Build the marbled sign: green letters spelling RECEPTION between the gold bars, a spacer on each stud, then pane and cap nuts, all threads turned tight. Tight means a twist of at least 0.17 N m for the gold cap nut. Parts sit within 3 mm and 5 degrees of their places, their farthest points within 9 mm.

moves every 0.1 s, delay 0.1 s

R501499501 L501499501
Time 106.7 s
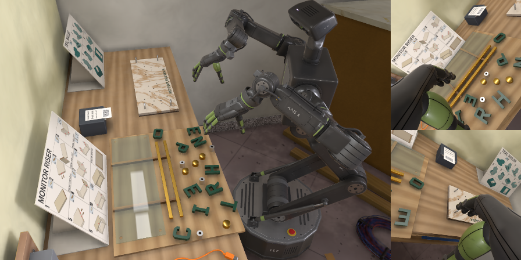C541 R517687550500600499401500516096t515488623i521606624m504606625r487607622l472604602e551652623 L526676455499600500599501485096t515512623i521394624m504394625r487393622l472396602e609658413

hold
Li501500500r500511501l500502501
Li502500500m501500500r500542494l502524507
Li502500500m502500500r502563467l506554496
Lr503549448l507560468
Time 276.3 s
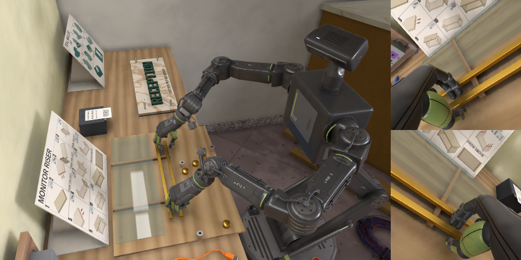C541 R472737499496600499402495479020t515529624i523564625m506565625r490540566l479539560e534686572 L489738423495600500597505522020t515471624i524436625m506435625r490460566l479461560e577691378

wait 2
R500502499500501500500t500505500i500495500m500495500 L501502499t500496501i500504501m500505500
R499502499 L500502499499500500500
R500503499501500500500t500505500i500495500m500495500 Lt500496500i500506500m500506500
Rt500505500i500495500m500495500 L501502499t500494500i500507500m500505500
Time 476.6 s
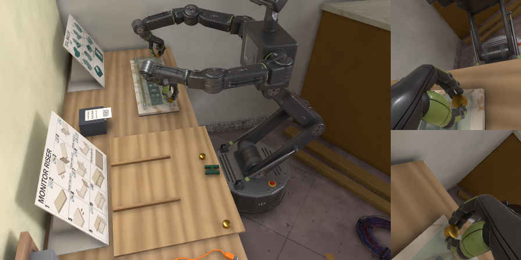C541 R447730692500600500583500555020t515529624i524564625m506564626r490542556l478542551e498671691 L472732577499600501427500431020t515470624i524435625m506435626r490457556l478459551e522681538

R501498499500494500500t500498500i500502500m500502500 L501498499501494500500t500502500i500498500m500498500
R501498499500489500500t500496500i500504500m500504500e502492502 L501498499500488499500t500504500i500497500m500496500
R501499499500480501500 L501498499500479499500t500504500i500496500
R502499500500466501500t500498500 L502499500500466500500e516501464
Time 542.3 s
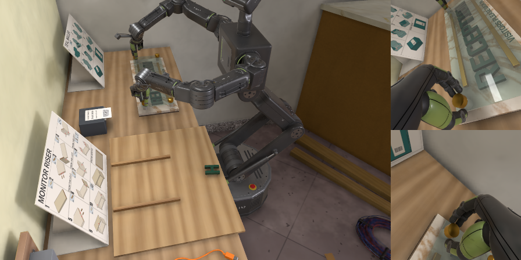C541 R416730684501600500460501592029t515525624i524569625m507570625r490541564l479539558e482662710 L441731570499600501555501416029t515475624i524431625m506431626r490459563l478460557e511671500

R501499499500468501500l500500502e518510526 L501499500501467500500e505472502
R501499500500469500500r500500501l500500501 L501499499500468500500r500500502l501500501
R501499501499469500500 L501499500500469499500r500501501e498487506
R501498501499469500500 L501499500500468500500r500501501
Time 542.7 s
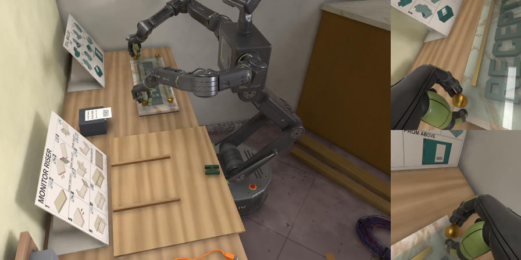C541 R415730684501600500422501562029t514525624i524569625m507570625r490540566l479539560e490666721 L441731570499600501587501451029t515475624i524431625m506431626r490459565l479460559e512661502

R502498500500466500500 L501500499500464500500l500501501
R501498499500461501500 L500499500500460500500
R501499500499459501500 L500498500500459500500
R501499501499460500500 L500498500500460500500
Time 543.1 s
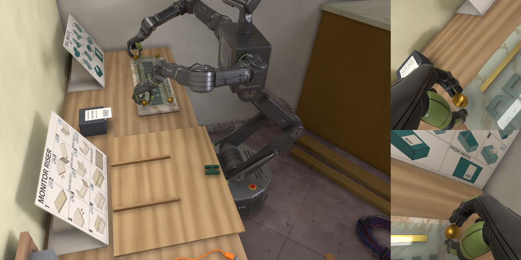C541 R415730685501600500401501511029t514525624i524569625m507570625r490540566l479539560e500670729 L441731570499600501600501506029t515475624i524431625m506431626r490460566l478461560e507660508

R501499500499462500500 L501499500500461500500
R501498499500463501500 L501500499500462500500e481497530
R501499500500463501500 L501499499500462500500
R501498500500463501500 L501498500500463500500
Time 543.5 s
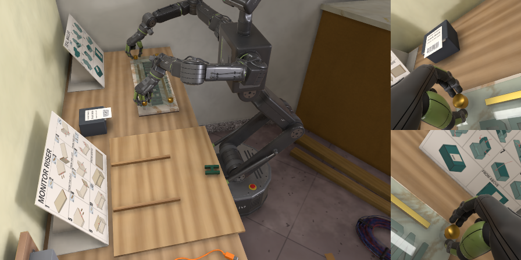C541 R415730685501600500410501456029t515525624i524569625m507570625r490540566l479539560e503673732 L441731570499600501580500560029t515475624i524431625m506431626r490460566l478461560e499659520

R501498500500462500500e488511494 L501500500500462500500
R501498499500460500500e482516490 L501500499500460500500
R501499499500457500500 L501499500500458500500
R501499499500453501500 L501499500500454500500
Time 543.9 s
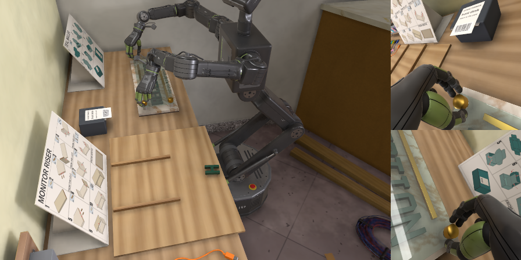C541 R415730685501600500451501413029t514525624i524569625m507570625r490540566l479539560e496678728 L441731571499600501532499595029t515475624i524431625m506431626r490460566l478461560e492662533

R501498499500450501500 L501499500501452500500
R501499499500451500500 L501499499501452500500
R501498498500457500500 L501499498500458500500
R502498498500469500500 L501499499500471500500
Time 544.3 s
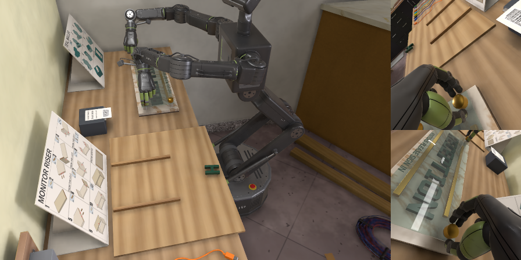C541 R415730685501600499519499402029t514525624i524569625m507570625r490540566l479539560e481680713 L442731571499600501463499593029t515475624i524431625m506431626r490460566l478461560e488670544

R502498500501482500500 L501499499500483500500
R502498501501492500500 L502499500500492501500
R502498500
L501499499
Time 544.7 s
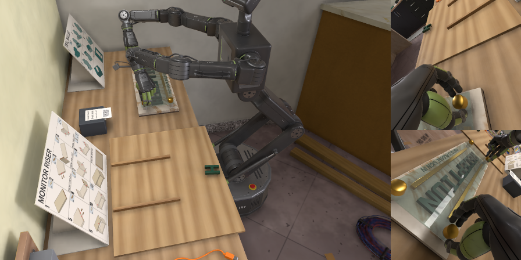C541 R415729685501600499536499407029t514525624i524569625m507570625r490540566l479539560e477680707 L442731571499600501448498586029t515475624i524431625m506431626r490460566l478461560e488671546

hold
hold
R502499499501502500500t501503500i500497500m500496500 L501499499500502500500t500496500i499503500m500504500e499497504
R502499500501504500500t501504500i500495500m500495500 L501499500500504500500t500495500i499504500m500506500e500496503
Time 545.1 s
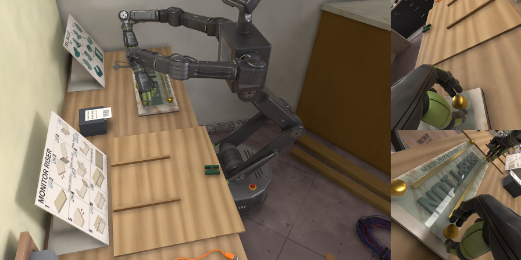C541 R415730684501600500535500406028t515525624i524568625m507569625r490540566l479539560e477680707 L441731570499600501449498586028t515475624i524432625m506432626r490460566l478461560e488671546

R502499500500509501500m500495500 L501498500500510500500t500495500i500504500e501492501
R502499500500517501500t500503500i500497500 L501498500500517500500t500497499i500500499m500501499
R502499500500530500500t501507498i499497499m499496498r500500499l500500499 L502498499500529500500t501489497i499503499m500505497r500500498l500499498
R502499500500542500500t502516495i498492497m499492496r500500497l501500497e533498537 L502499499500541500500t501481494i499507498m500509496r500500497l501500497e506485481
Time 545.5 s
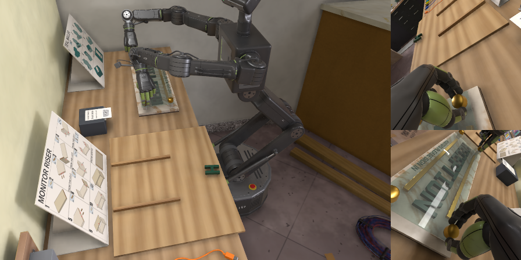C541 R415730685501600500508500400021t515528624i524565625m507565625r490540566l478539559e483681716 L441731571499600501475498597021t516471624i523435625m506435625r490460565l478461559e489667543

R502498500500548501500t503523492i498489496m499489495 L502498499499548501500t501478492i499510497m500510495l501499497
R502498499500550501500t502521493r500500497l501501497 L502498498500549501500t501478492m499510496r500500497l501499497e511483472
R502497498500547501500t502521493i498488497m500488496r500500497l501501497 L501498498500545500500t500478492i499510497m499512496r500500497
R502497498500542501500 L501497498500541500500r500500497l500500498
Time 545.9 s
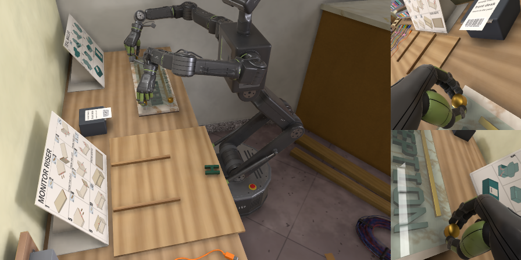C541 R416730685501600501441501419018t515530623i523564625m506564625r490540562l479540556e499679729 L441731571499600501545499590018t517469624i524437624m506436625r490460561l479460555e494660531

R502498498499539500500m500489496r500500497l500500498 L501497498500539500500t499479493i499509498m500510496r500500497l500500498e514493472
R502498499500538500500t502519494i499490497m499490496l500500498 L501498498500538500500t499481493i499508498m500509496l500500498
R502498499500538500500t502515496i500493498m500493497r500501497l500500498 L501498498500537501500t499484495i499506499m500508497r500499498l500499498e517497470
R501498498500539500500t501512497i500494498m500494498l500501498 L501498498501538501500t498486496i499505499m500506498l500499498
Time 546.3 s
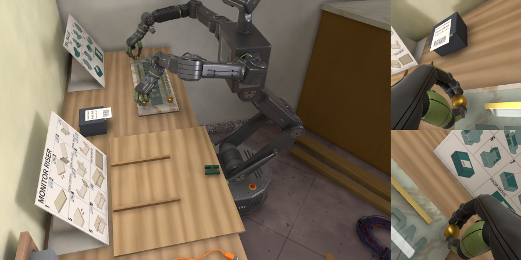C541 R416730685501600500406501465018t515530624i524563625m506564625r490541558l479540553e504678733 L441731571499600500587501550018t517469624i524437625m506436625r491460558l479460553e500658519

R501498498501541500500t501510497i499495498m500495498 L501498498501540500500t498488497i499504499r499499498
R501498498501542500500t501509498r499501499 L501498498501541500500t498490497m500505498r499499499l500499499e520503472
R501498499501542500500t502509498i499495499l500501499 L501498498501541500500t498492498i499503499m500505499
R501498499501542500500t502511497m500493498r500501499 L501498498501542500500t498493498m500504499r500498499
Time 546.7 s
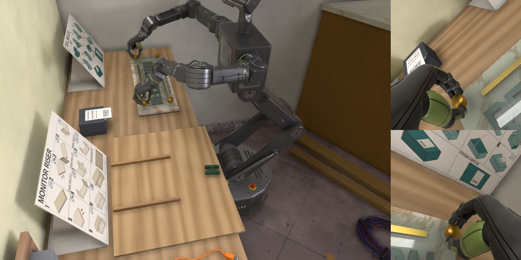C541 R416730685501600499403501526020t514530624i524564625m506564625r490542557l478541551e499677729 L441731571499600501599501490019t516469624i524436625m506435626r490459557l478458551e508659506

R501498499501539500500t502512496i499494498r500501499 L500499498501538500500m500505498
R501498499501535500500t502511497r500501499 L500499498501534500500t498494498e506505492
R501498499501532499500 L500498499501531500500
R501498499501532499500t502512497m500493497e476493476 L500498499501531501500t499492498m500506498e500525493
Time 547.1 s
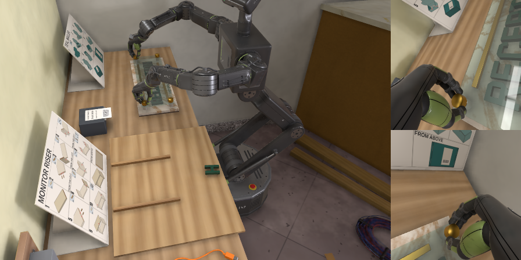C541 R416730685500600499431501572019t515530624i524564625m506564625r490543556l478542551e489677721 L441731570499600500580501440020t515470624i524436625m506435625r490457556l478458551e512662501

R501498498501534500500t501514496i499493498 L500498499501533501500t500489497i499505498m500507497
R501497498501534500500 L500498498500534500500t500487496
R501498499500537500500m499492497 L500498499500537500500
R501498499500542499500e478497468 L500498499500542501500t500486496i499506498m499508497
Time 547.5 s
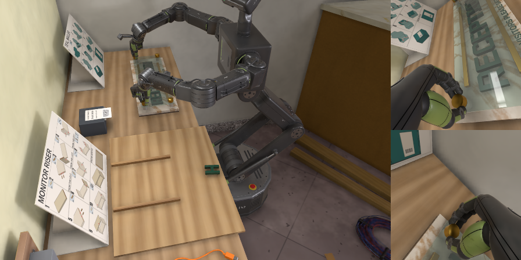C541 R416730685500600499476501597019t515530624i524564625m506564625r490543556l478542551e480676711 L441731570499600501541501409019t515470624i523436625m507435625r490457556l478458551e509675501

R501498499501546499500t502514496e477488462 L500497499500547501500t500484495i499507498m499509497
R501499499501549499500e480482459 L500497500500550501500
R501498500501550500500e482486458 L500497500500551501500i499508498
R501498500501549500500e485497460 L500497500499549501500
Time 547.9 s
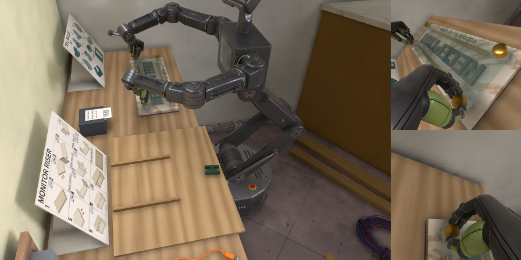C541 R415730684501600500547499588019t515530624i524564625m506564625r490543556l478542551e471670694 L441732570499600502469501405018t516469624i523436625m506436625r490457556l478458551e498681515

R501498500500542500500e489504467 L500497500499543500500
R502498500500530501500e492502476 L500497501499531500500t499486496i499507498
R502498500500518501500 L501497501499518500500
L501497500499508501500t498487496i499506498m500507497
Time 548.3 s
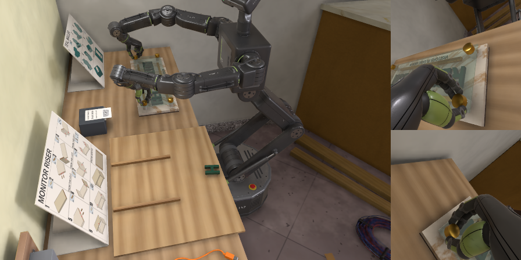C541 R415730684500600500583500556019t515530624i524564625m506564625r490543556l478542551e467671684 L441732570499600502429501429018t516470624i523436625m506436625r490457556l478458551e491681530

R502498499
Lt498488497m500506498
R502498499500500500500 L501497500499500500500
Rt500513496m500493497 Li499505499
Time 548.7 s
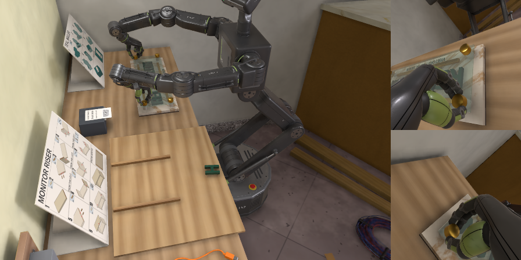C541 R415730684500600500583500555019t515530624i524564625m506564625r490543556l478542551e467671684 L441732570499600502428501431019t516470624i523436625m506436625r490457556l478458551e491681531

Lt498489497
Rt500508498i499496499m500496499 Lt499493498i500503499m500504499
R502498499500498500500t500501500i500499500m500499500 L501497500499498501500t500499500i500501500m500501500
R502498499500494500500t500498500i500502500m500502500 L501497500499494500500t500502500i500498500m500498500
R502498499500489500500t500496500i500504500m500504500e501493501 L501498500499488500500t500504500i500496500m500496500
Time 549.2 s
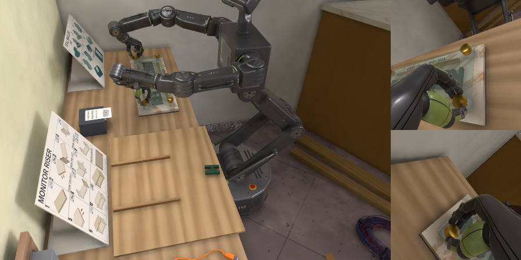C541 R415730684501600499581500559022t516528624i524565625m506565625r490543556l478542551e467670685 L441731570499600501430500428022t516471625i524435625m506434626r490457556l478458551e491681530

R501498500500480500500 L501499499500479500500
R501498499500466500500 L502499498500467500500
R502498499500456501500m500501500r500498503l500499501 L502499498500456500500t500502500i499500500m500499500r500501502l500501501e523499456
R502498499500452501500t500499500i500501500m500501500r500498506l501498505 L502499499500451500500t499501500i500499500r500501504l501502505
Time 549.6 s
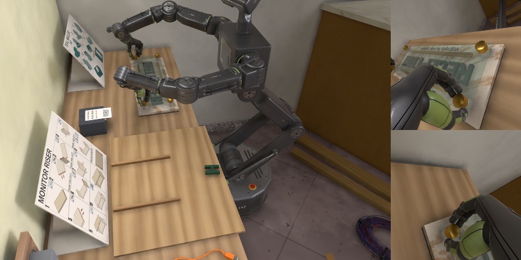C541 R415730684500600500545500589028t515525624i524568625m506568625r490542556l478541551e471664692 L441731570499600500470500405028t516475625i523432625m506431626r490457556l478458551e498681516

R502499499499450500500r500498506l500499504 L503499499501449500500t499501500r500503505l500501503
R502499499499450500500r500500503l500499503 L502500500501450500500r500501506l501502504e527485468
R502499499500453500500r500500502l501498503e520505537 L501500500501453500500r500501505l501502503e523473479
R501499500500460500500r500500502 L502499500501459500500r500500504
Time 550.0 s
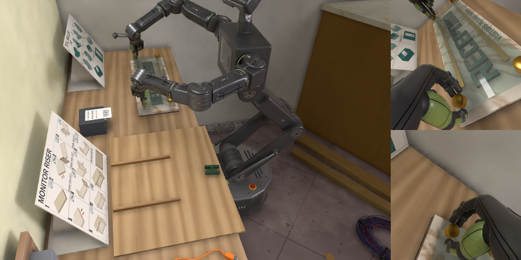C541 R415730684501600500473500596029t515525624i524569625m506569625r490540562l478539556e480661707 L441731570499600500542501409029t515475625i524431625m506431626r490460564l479461557e509674501

R501499501499466500500r500499503l501499502 L502499500501465500500l500500502
R501498499499468501500r500500502 L501499500500467500500
R501499499500469501500r500500502l500501501e519513525 L501499499500467500500r500500501l500500501
R501499500500470500500 L501499500501468499500l500500501e498486506
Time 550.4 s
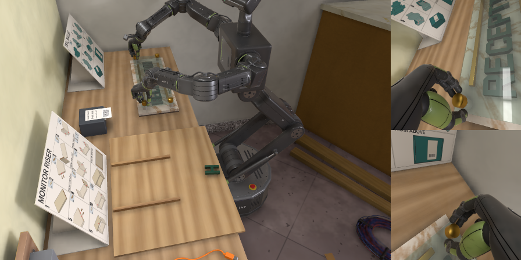C541 R415730684500600500430500571029t515525624i524569625m506569625r490540565l479538558e488665719 L441731570499600500581501442029t515475625i524431625m506431626r490460566l479461559e512662501

R501499501500469500500l500501501 L501499500501469499500
R501498500499465501500 L501499499500464500500
R502499500499460500500l500500501 L500499499500459500500
R502498500500458500500 L500498501500457500500
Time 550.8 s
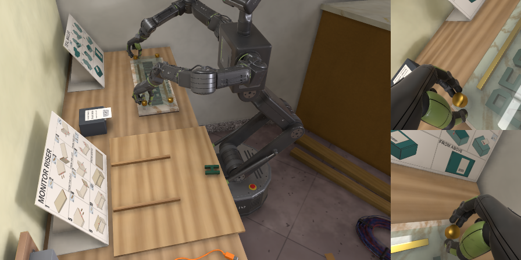C541 R415730684501600500403501525029t515525624i524569625m506569625r490540566l479539559e498670728 L441731570499600501600501491030t515475625i524431625m506431626r490460566l478461559e509660506

R501499501500460501500 L500499501500459500500
R501499500499462501500 L501499500500461500500
R501499500500462500500 L501500499500462500500e481497530
R501498500500463500500 L501499499500463500500
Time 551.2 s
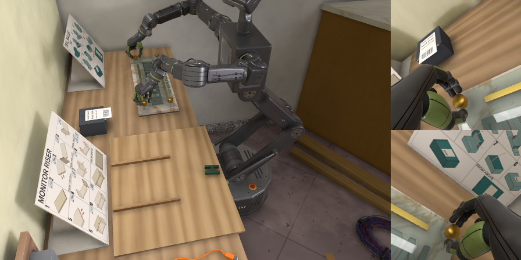C541 R416730685501600500406501467029t515525624i524569625m506569625r490540566l479539560e503673732 L441731571499600502587500549030t515475625i524431625m506431626r490460566l478461559e500659517

R501498500500463501500 L501499499499463500500
R501498499500462501500e489509494 L501499500500462500500
R501498499500460500500e482514489 L501499500500460500500e485506532
R501499499500457500500 L501499500500457499500
